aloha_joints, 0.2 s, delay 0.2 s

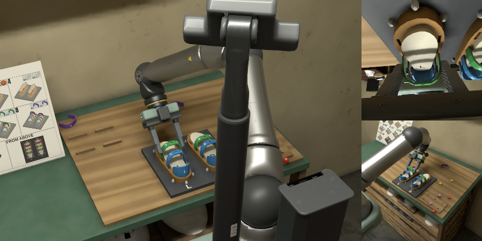R joints 27 60 47 85 154 -96 28, 479 25 77, -70 0 -71, 0 -100 0, 60. Torso joints 543. Base. Camera -688 532 1141, 72 -33 -61, -42 -91 -1
[0.464, 1.048, 0.826, 1.483, 2.688, -1.676, 0.491, 0.54, 0.543, 0.000, 0.000, 0.000]

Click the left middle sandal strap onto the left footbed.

[0.458, 1.071, 0.814, 1.488, 2.670, -1.640, 0.492, 0.45, 0.543, 0.000, 0.000, 0.000]
